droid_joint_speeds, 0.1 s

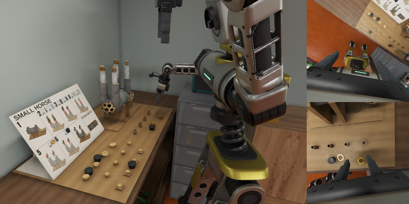R joints 120 129 -124 112 -111 72 0, 233 -550 133, 26 -5 -97, -20 -98 0, 50. L joints 154 22 -100 91 -30 104 -109, 274 56 582, 0 0 -100, 0 -100 0, 110. Torso joints 466. Base. Camera 333 674 648, -6 -92 -40, -100 5 3

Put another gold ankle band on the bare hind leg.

[0.06, 0.09, -0.57, -0.21, -0.23, -0.43, 0.02, 0.55, 0.01, -0.02, 0.01, -0.07, 0.01, 0.05, -0.02, 0.00, -0.017, 0.000, 0.000, 0.00]
